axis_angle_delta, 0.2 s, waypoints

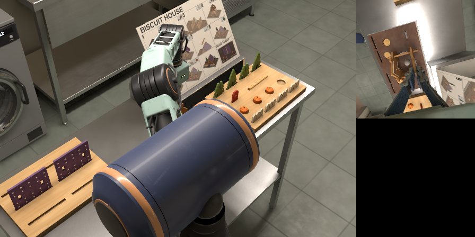R 522 -399 167, 1 -1 -100, 100 -2 1, 7. Base. Camera -280 384 1196, 50 -51 -70, -71 -70 0

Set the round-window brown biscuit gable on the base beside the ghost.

position: 0.0 0.0 -0.5; gripper: 0.8
base: 0.0 0.0 0.0
